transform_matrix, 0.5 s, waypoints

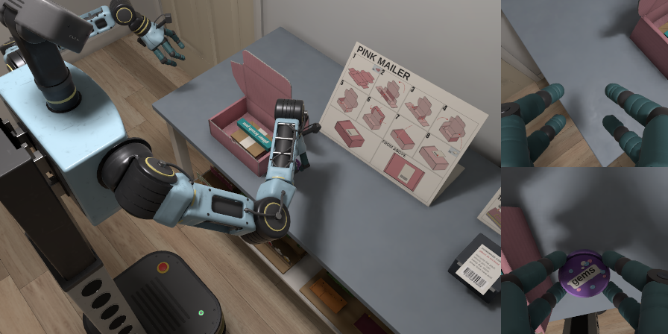R 511 -188 877, 6 -1 -100, -25 -97 0, 33, tips 19 -25 130, 19 25 131, -19 27 131, -19 -27 131. L 504 334 967, 49 -34 -81, -58 -82 0, 39, tips 19 28 131, 19 -28 131, -19 -28 131, -19 28 131. Base. Camera -100 -770 1981, 37 47 -80, 75 -66 -4
right matrix: 0.966 -0.254 0.056 0.511 -0.254 -0.967 -0.014 -0.188 0.058 -0.001 -0.998 0.877; gripper: 0.033; thumb: 0.019 -0.025 0.130; index: 0.019 0.025 0.131; middle: -0.019 0.027 0.131; ring: -0.019 -0.027 0.131
left matrix: 0.657 -0.577 0.486 0.504 -0.466 -0.817 -0.339 0.334 0.593 -0.003 -0.805 0.967; gripper: 0.039; thumb: 0.019 0.028 0.131; index: 0.019 -0.028 0.131; middle: -0.019 -0.028 0.131; ring: -0.019 0.028 0.131
base: 0.000 0.000 0.000

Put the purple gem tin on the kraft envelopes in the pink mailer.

right matrix: 0.993 -0.108 0.056 0.480 -0.108 -0.994 -0.003 -0.073 0.056 -0.003 -0.998 0.928; gripper: 0.018; thumb: 0.019 -0.017 0.128; index: 0.019 0.011 0.126; middle: -0.019 0.012 0.127; ring: -0.019 -0.011 0.127
left matrix: 0.657 -0.576 0.487 0.503 -0.466 -0.817 -0.339 0.334 0.593 -0.004 -0.805 0.967; gripper: 0.040; index: 0.019 -0.027 0.131
